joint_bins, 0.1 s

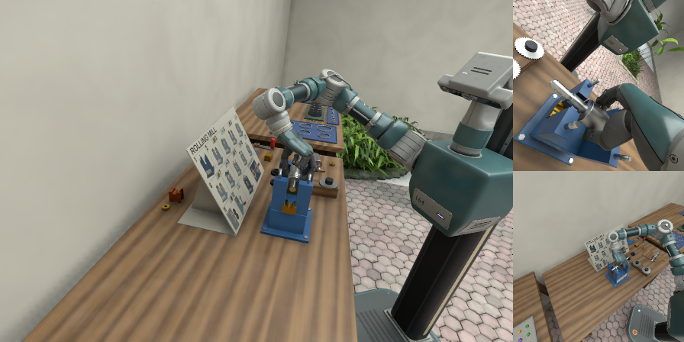R joints 127 45 -122 89 151 -97 -117, 458 -167 941, 7 13 -99, -88 48 0, 36, tips 15 22 124, 24 72 125, 7 73 125, -10 43 56, -22 42 51. Torso joints 503. Base. Camera 805 504 1362, -28 -83 -49, -96 27 8

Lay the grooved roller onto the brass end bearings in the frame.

123 129 130 130 125 131 128 56 128 128 128 128 128 128 128 128 128 128 128 128 128 128 128 128 128 128 128
